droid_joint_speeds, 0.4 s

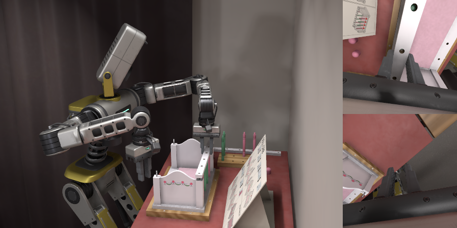R joints 119 68 -102 101 -76 102 -130, 411 -350 282, 0 1 -100, -28 -96 -1, 21. L joints 99 34 -96 100 97 -87 -10, 445 119 185, 1 -1 -100, -97 -25 0, 25. Torso joints 369. Base. Camera 1107 -1484 951, -43 84 -32, 89 45 -3

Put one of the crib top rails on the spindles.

[0.00, 0.00, 0.00, 0.00, 0.00, 0.00, 0.00, 0.81, -0.05, 0.00, -0.02, 0.00, -0.05, 0.04, 0.00, 1.00, 0.000, 0.000, 0.000, 0.000]
